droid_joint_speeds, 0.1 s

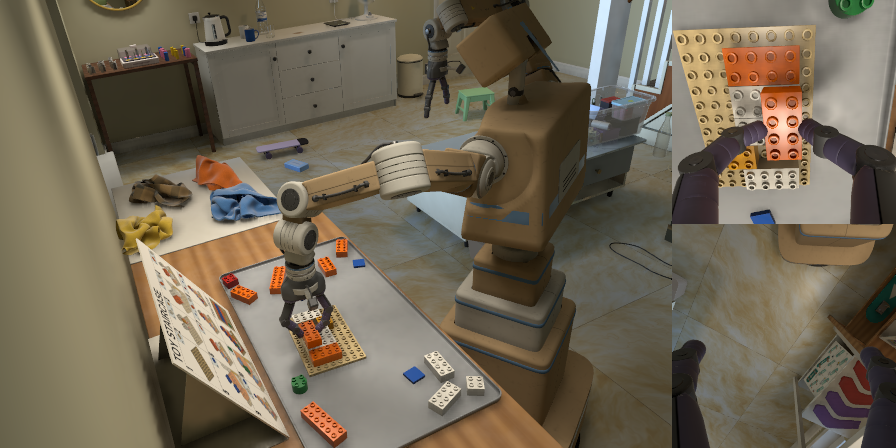R joints 154 22 -115 100 -84 53 69, 348 -213 272, 0 0 -100, 0 100 0, 126, tips 0 -74 146, 0 74 147. L joints 7 116 -28 88 -65 27 -37, 235 652 58, 0 0 -100, 57 82 0, 25, tips 0 20 145, 0 -21 146. Torso joints 353. Base. Camera -360 1306 814, 53 -69 -50, -82 -57 -8

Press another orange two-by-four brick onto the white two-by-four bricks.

[0.00, -0.01, 0.00, -0.01, 0.00, 0.00, 0.00, 0.00, 0.000, 0.000, 0.000, 0.000, 0.000, 0.000, 0.00, -0.09, -0.05, 0.00, 0.06, -0.08, 0.01, 0.92, 0.000, 0.000, 0.000, 0.000, 0.000, 0.000, 0.000, 0.000, 0.000, 0.00]
